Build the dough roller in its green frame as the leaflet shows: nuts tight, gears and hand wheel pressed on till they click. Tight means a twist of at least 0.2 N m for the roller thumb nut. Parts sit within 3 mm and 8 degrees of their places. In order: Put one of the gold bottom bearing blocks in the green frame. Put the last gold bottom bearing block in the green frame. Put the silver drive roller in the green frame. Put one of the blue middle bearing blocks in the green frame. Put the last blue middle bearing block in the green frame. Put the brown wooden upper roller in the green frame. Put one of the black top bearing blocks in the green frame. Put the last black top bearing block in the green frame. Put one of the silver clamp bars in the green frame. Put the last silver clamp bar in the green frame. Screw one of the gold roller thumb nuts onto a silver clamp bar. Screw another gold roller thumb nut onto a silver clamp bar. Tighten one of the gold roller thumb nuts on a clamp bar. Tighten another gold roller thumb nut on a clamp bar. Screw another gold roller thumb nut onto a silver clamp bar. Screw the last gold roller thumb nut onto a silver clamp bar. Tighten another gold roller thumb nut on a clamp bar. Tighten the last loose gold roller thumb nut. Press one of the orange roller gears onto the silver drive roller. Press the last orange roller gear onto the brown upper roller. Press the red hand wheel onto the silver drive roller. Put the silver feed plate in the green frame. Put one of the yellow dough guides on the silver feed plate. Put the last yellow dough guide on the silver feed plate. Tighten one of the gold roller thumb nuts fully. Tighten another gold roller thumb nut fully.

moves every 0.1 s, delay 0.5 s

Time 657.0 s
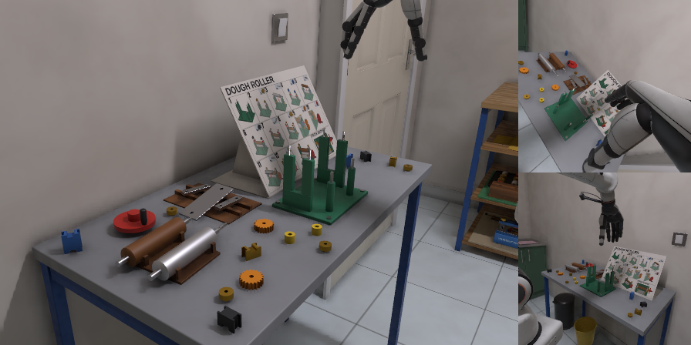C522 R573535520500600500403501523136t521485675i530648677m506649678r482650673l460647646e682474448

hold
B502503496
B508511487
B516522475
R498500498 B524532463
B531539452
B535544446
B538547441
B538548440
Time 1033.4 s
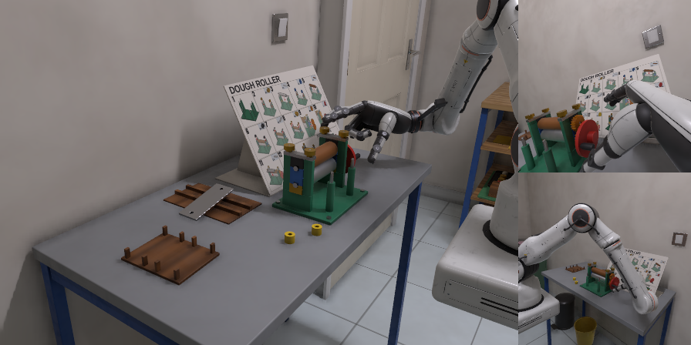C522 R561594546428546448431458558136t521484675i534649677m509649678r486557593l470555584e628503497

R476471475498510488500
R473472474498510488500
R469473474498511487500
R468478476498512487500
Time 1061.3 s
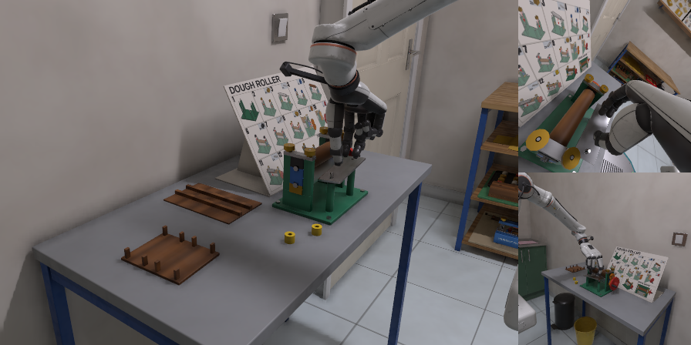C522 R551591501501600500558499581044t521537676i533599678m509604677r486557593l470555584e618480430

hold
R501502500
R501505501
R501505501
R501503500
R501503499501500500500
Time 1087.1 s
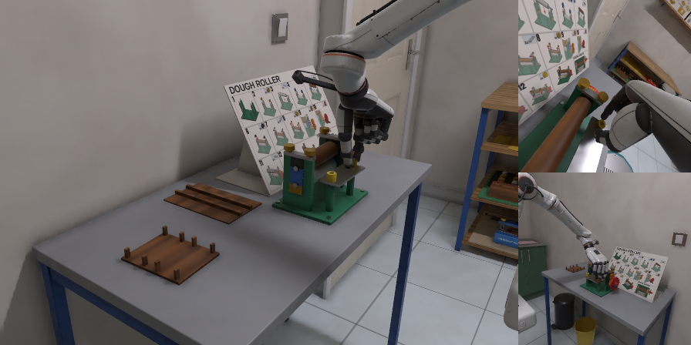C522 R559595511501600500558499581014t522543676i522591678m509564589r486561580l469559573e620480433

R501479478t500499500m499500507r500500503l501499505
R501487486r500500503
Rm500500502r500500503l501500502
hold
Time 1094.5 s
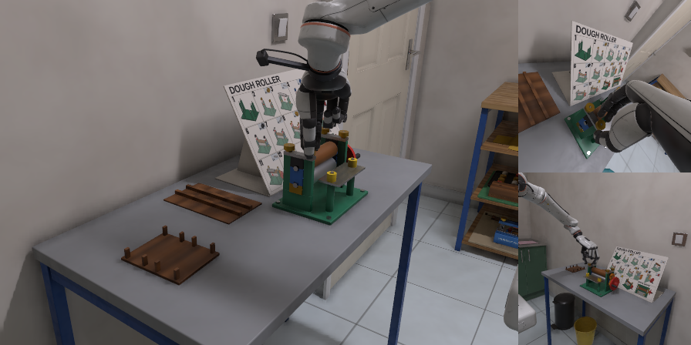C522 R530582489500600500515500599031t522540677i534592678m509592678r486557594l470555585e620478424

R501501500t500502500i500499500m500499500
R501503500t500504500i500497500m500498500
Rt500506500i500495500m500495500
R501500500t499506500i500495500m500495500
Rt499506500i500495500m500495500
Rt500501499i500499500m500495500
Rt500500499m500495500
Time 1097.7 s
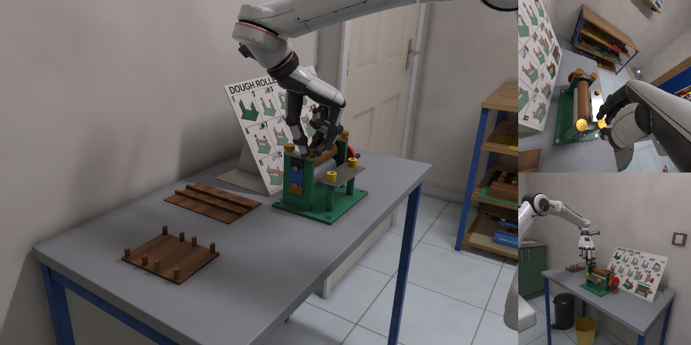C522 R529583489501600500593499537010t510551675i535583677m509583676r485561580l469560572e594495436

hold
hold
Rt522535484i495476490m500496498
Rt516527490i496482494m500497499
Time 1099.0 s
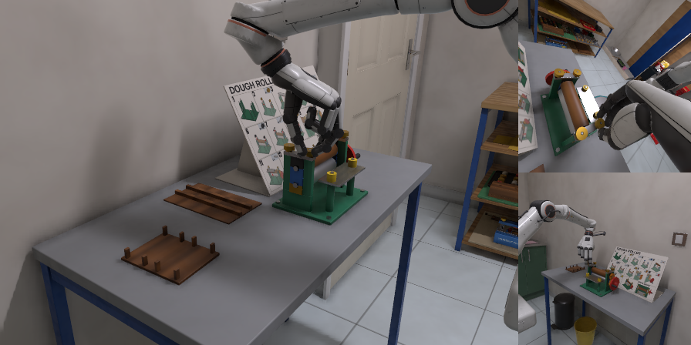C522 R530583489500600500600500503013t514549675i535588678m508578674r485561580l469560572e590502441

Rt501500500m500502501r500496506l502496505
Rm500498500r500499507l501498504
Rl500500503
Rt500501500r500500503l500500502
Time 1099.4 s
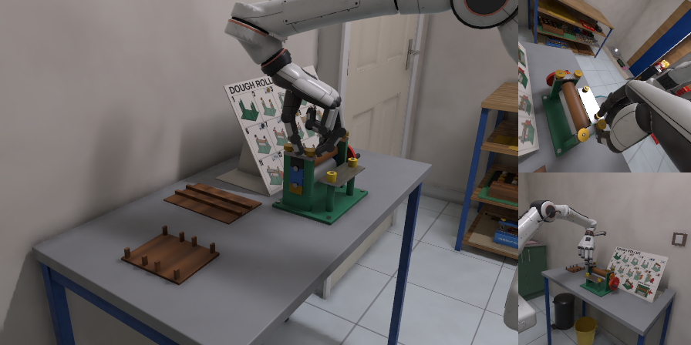C522 R530583490500600500600500503030t520541676i534593678m509591677r486560584l468559576e590502442

Rr500500501l501500502
R501495500
R502488500
R501483500500498500500
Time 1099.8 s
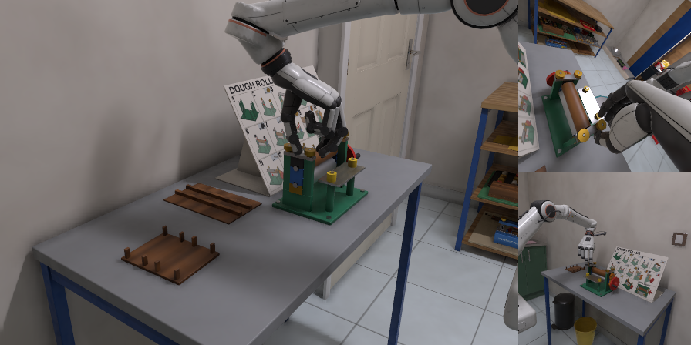C522 R530583490500600500600500503031t521540676i534592678m509593678r486557593l469555583e590502441

R500484502500494500500
R499489502500489500500
R498495502500485500500
R497498501500482500500
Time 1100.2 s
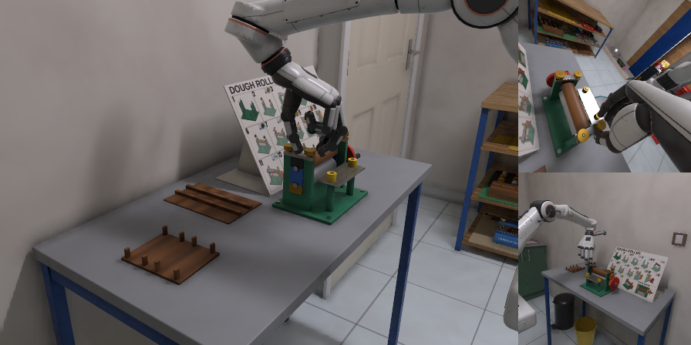C522 R530581490500600500600500503030t521541676i534592678m509592678r486557594l470555585e590501441

R497500501500482500500
R497499502501482500500
R498499503501482500500
R498499502501482500500
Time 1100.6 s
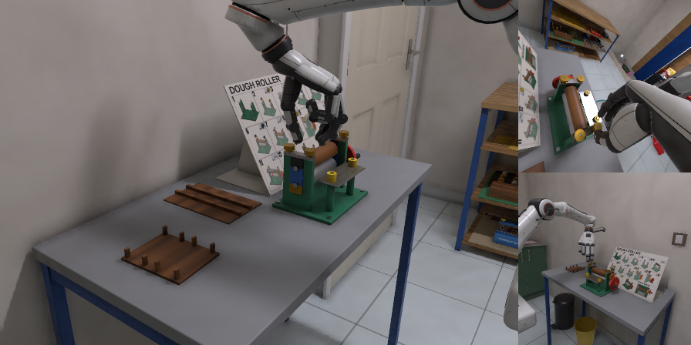C522 R529576491500600500598500518030t521541676i534592678m509592678r486557594l470555585e592499439

R498499502500482501500
R497498503500482501500
R498498503501482500500
R498498502501482500500
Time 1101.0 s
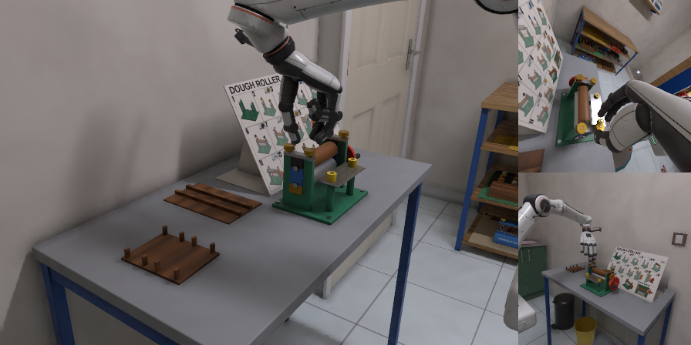C522 R527576492501600500590500544030t521541676i534592678m509592678r486557594l470555585e595495435

R498499502501483501500
R497499502500483501500
R497498502500482501500
R498498502501482501500
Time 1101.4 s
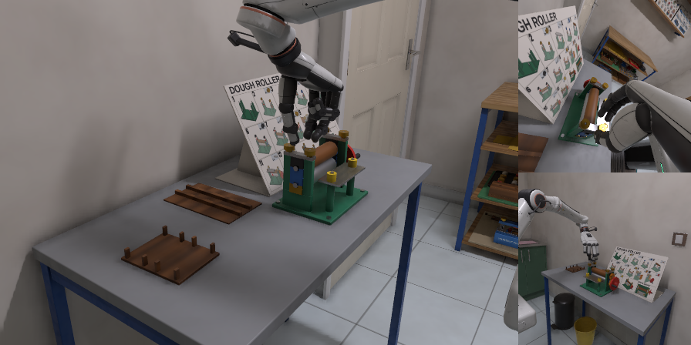C522 R526576493501600500574500567030t521541676i534592678m509592678r486557594l470555585e599491432

R498499502501482501500
R498499503500483500500
R498499503500483500500
R498499503501482501500
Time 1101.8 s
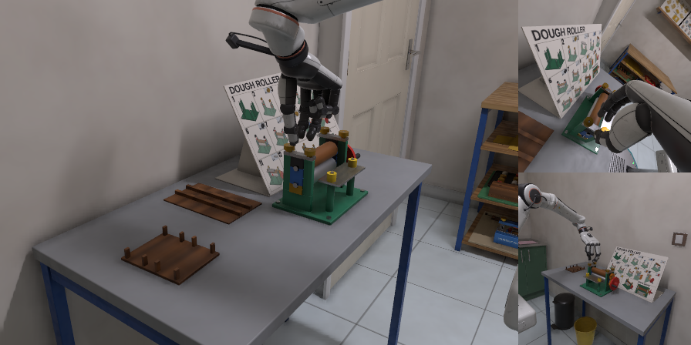C522 R524576494501600499553500585030t521541676i534592678m509592678r486557594l470555585e605486430

R498498502501482501500
R498498502500482501500
R498498503500482501500
R499498503500483501500
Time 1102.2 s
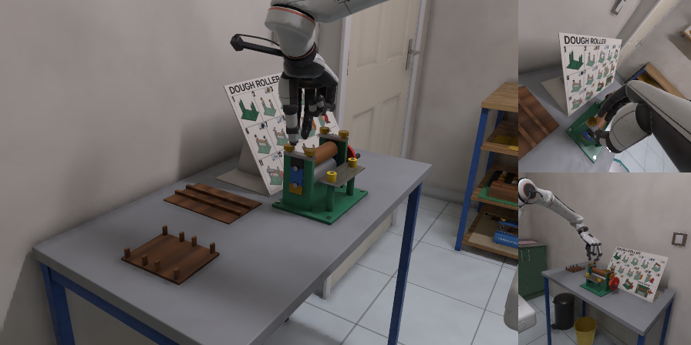C522 R522576495501600499528500596030t521541676i534592678m509592678r486557594l470555585e611483428

R498498503500483501500
R498500502500483501500
R499503502500484501500
R499507502500488501500
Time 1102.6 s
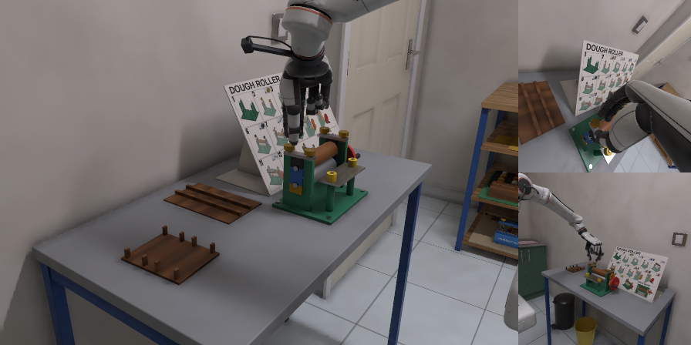C522 R520576496501600500500500600030t521541676i534592678m509592678r486557594l470555585e617480427

R500510501
R501512500500499501500
R502508500
R502503501
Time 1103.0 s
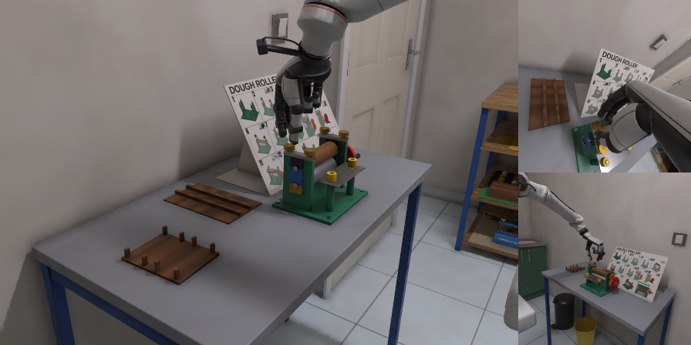C522 R519577497501600500475501597030t521541676i534592678m509592678r486557594l470555585e621478427

hold
R501500500
hold
hold
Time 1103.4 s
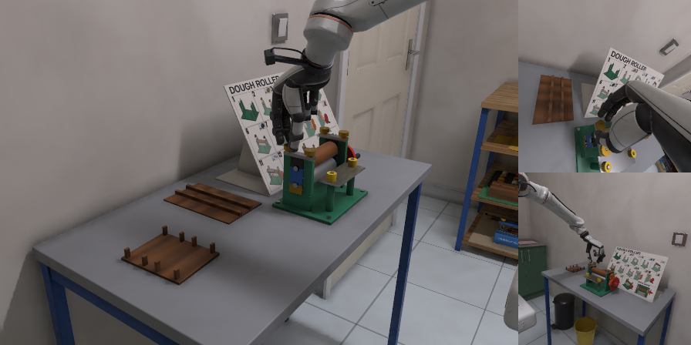C522 R519581497501600500470500595030t521541676i534592678m509592678r486557594l470555585e621479427

hold
R501501500i500499500
R501502500t501506499i500496499m500497499r500500498l500500499
R502502500t500504500i500494500m500495500r500501500l500501500
Rr500500501l500500501
Rt500502501i500496500m500496501r500500501l500500501
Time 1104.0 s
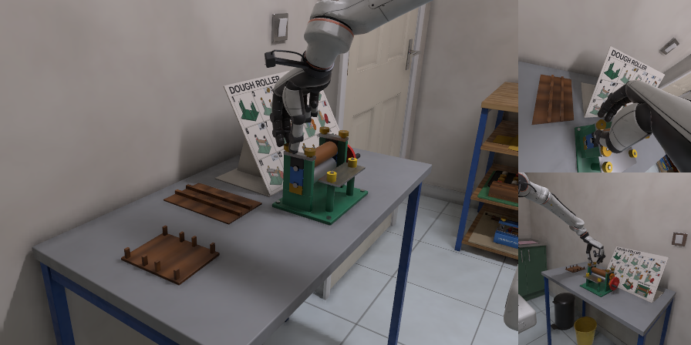C522 R519582497500600500470500595030t521541676i534592678m509592678r486557594l470555585e621479427

Rt500503500i500494499m500495500
Rt500504500i500499500m500495500
R501499499t500499500m500498500
Rt501514496i498493498m499494497r500500498l501500498
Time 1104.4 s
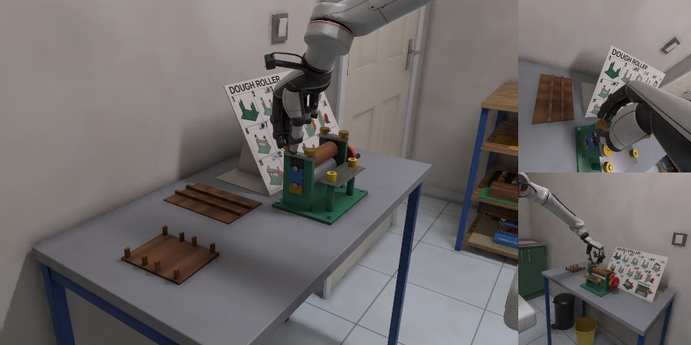C522 R519583497500600500470500595021t521545676i534587678m509588678r486557594l470556585e621479428

Rt502525492i498487496m499489495r500500496l501501496
Rt503526491i498487495m499488494r500500496
Rt503525491i498487495m500487494r500500496l501501496
R501498500500501500500r500500496l501501496
Rt504528490i497486495m499486494r500500496
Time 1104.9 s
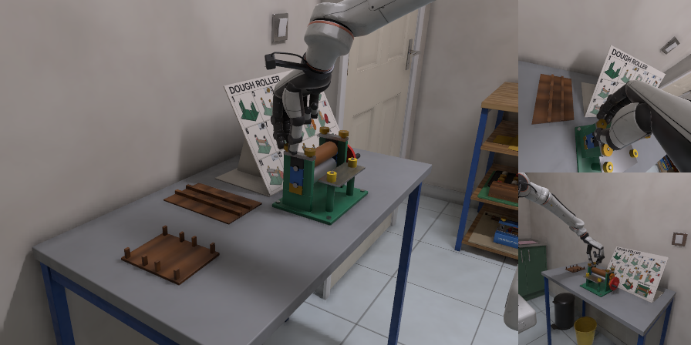C522 R519583497500600500470500595017t521547677i534585678m509585678r486557594l470555585e621479428

R501498500500502500500t504527491m499486494r500501496l500501497
R501498500500504500500t503525492i497488496m499487495r500501496l500501497
R501499500500512500500t504528490i497486496m500486494r500501496l500501497
R501499500500522500500t505532487i496484494m499484492r499501496l500501497
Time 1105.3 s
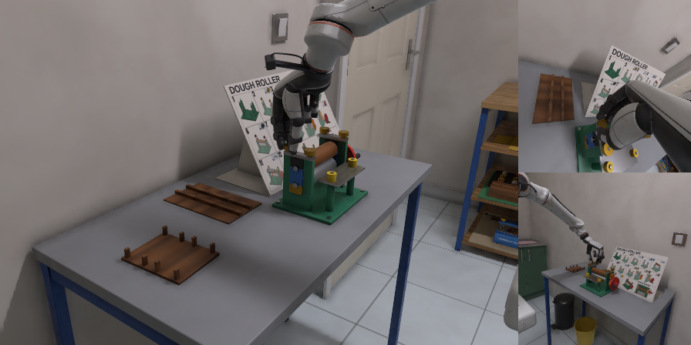C522 R519583497500600500471500596014t521549676i534583678m509584678r486557588l470557579e620479427

R501499501500532500500t506531488i496485494l500501497
R502499501500539500500t508532488m499482492r499502498
R503499501500542499500t512535486i496484494m499480491
R503499500499541499500t515536486i497485494m499479490r500502499
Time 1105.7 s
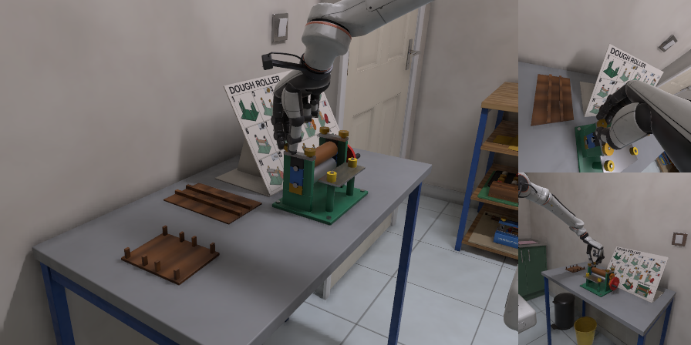C522 R519583497500600500479500598014t520549676i534583678m509584678r486558583l470558575e619480428

R501499500499534499500i497483494m499483492r500502499
R501499500499527499500t516536486i496483493m499484492
R502499500499516499500
Rt517535486i495485494m499482491
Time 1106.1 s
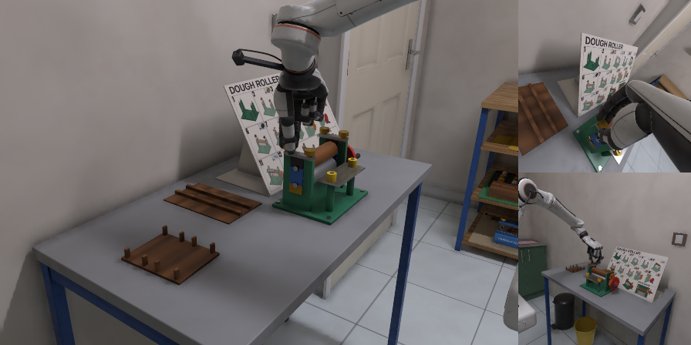C522 R519583497499600500533500594012t514549676i534582678m509583678r486560580l469559572e606486430

hold
Rt519535486m500481491
R503499499500503500500
R503499500500510500500t520535485m499480490
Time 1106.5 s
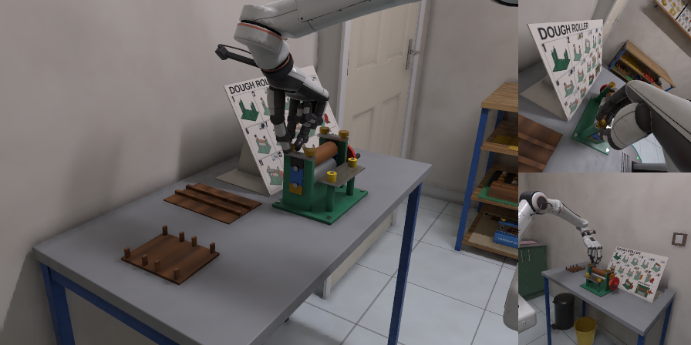C522 R518583498500600501567500574011t513550675i535580677m508584678r486561579l469559572e595494434

R503499500499518500500
R503499500499523500500t522535485i495484493
R504500499499522500500
R502499500499514500500
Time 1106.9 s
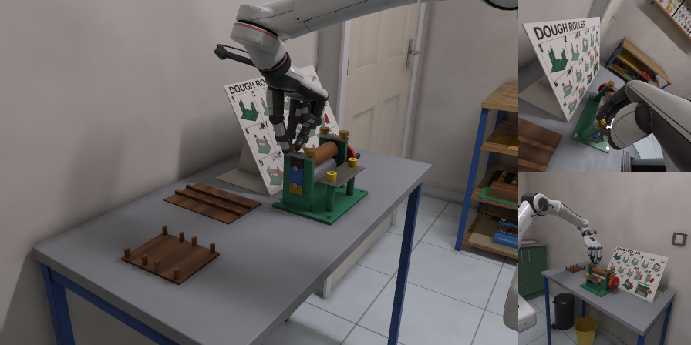C522 R518583498500600501568500573011t513550675i535580677m509585678r486561579l469559572e594495434

Rt520534486i495477491m500490495
hold
hold
R501499503500502500500t512518495i497488496m500495498
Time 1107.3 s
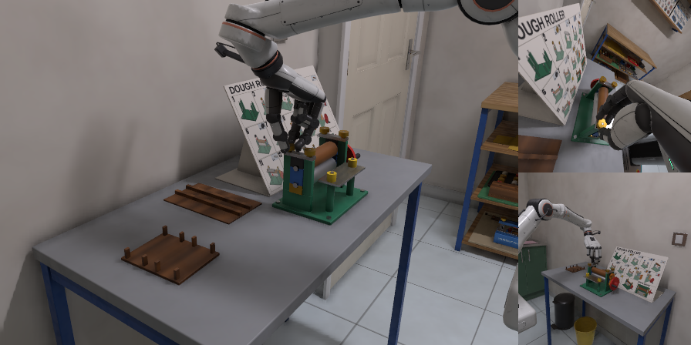C522 R519583497500600500584500554010t515551675i534584678m508580676r486561579l469559572e590500437

R501499503500503500500t500501500i500500501m500499500
Rt500499500i500501500m500501500
Rt501499500i500502500m500501500
Rt502499499i500502499m500502499
Rt502498500i500503500m500502500
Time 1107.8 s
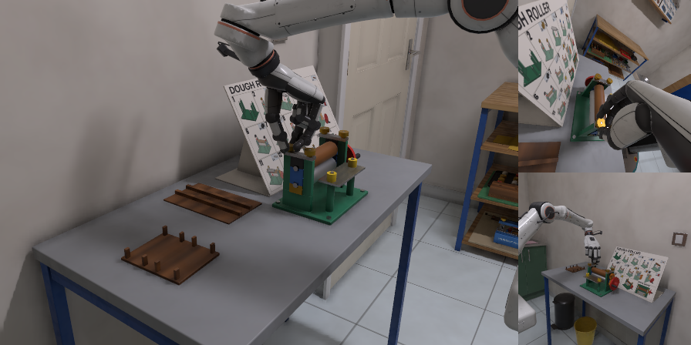C522 R519583497500600500588500548010t515551675i534585678m508578675r486561579l469559572e587504439

Rt505493501i499506500m500509501r500498505l500498505
Rt507492501i499505500m501511502
Rt507494501m502511502r500497509l501498508
Rt503499501i500500499m501504501r500499506l501499506
